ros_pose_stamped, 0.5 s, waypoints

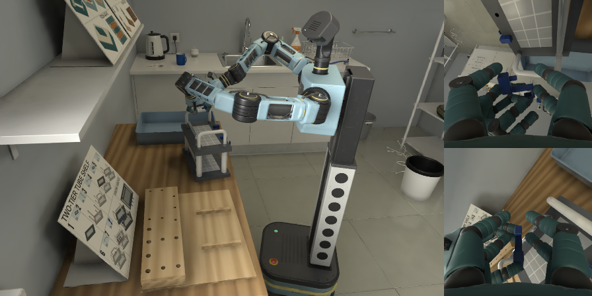R 585 17 318, 75 40 -53, -14 -68 -72, 20, tips 19 -18 131, 19 18 131, -19 19 131, -19 -18 131. L 561 59 295, -10 -67 -73, 96 13 -25, 43, tips 18 30 131, 19 -29 131, -19 -31 131, -19 31 131. Base. Camera 207 1390 859, 16 -86 -49, -98 -20 2
right_pose: {position: {x: 0.5849, y: 0.0174, z: 0.3176}, orientation: {x: -0.846, y: 0.224, z: -0.355, w: 0.329}}
right_gripper: {position: 0.0198}
right_thumb: {thumb_x: 0.0186, thumb_y: -0.0178, thumb_z: 0.1313}
right_index: {index_x: 0.0186, index_y: 0.0182, index_z: 0.1309}
right_middle: {middle_x: -0.0186, middle_y: 0.0190, middle_z: 0.1308}
right_ring: {ring_x: -0.0186, ring_y: -0.0183, ring_z: 0.1309}
left_pose: {position: {x: 0.5610, y: 0.0591, z: 0.2949}, orientation: {x: 0.580, y: 0.729, z: -0.315, w: 0.182}}
left_gripper: {position: 0.0427}
left_thumb: {thumb_x: 0.0183, thumb_y: 0.0296, thumb_z: 0.1310}
left_index: {index_x: 0.0186, index_y: -0.0293, index_z: 0.1313}
left_middle: {middle_x: -0.0186, middle_y: -0.0312, middle_z: 0.1313}
left_ring: {ring_x: -0.0186, ring_y: 0.0314, ring_z: 0.1312}
base: {forward: 0.0000, left: 0.0000, turn_left: 0.000}

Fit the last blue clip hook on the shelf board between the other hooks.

right_pose: {position: {x: 0.5921, y: 0.0218, z: 0.3120}, orientation: {x: -0.845, y: 0.223, z: -0.356, w: 0.330}}
right_gripper: {position: 0.0010}
right_thumb: {thumb_x: 0.0186, thumb_y: -0.0064, thumb_z: 0.1313}
right_index: {index_x: 0.0186, index_y: 0.0096, index_z: 0.1309}
right_middle: {middle_x: -0.0186, middle_y: 0.0117, middle_z: 0.1308}
right_ring: {ring_x: -0.0186, ring_y: -0.0097, ring_z: 0.1309}
left_pose: {position: {x: 0.5606, y: 0.0590, z: 0.2952}, orientation: {x: 0.580, y: 0.729, z: -0.315, w: 0.182}}
left_gripper: {position: 0.0428}
left_thumb: {thumb_x: 0.0183, thumb_y: 0.0298, thumb_z: 0.1310}
left_index: {index_x: 0.0186, index_y: -0.0296, index_z: 0.1314}
left_middle: {middle_x: -0.0186, middle_y: 0.0058, middle_z: 0.1163}
left_ring: {ring_x: -0.0186, ring_y: -0.0046, ring_z: 0.1182}
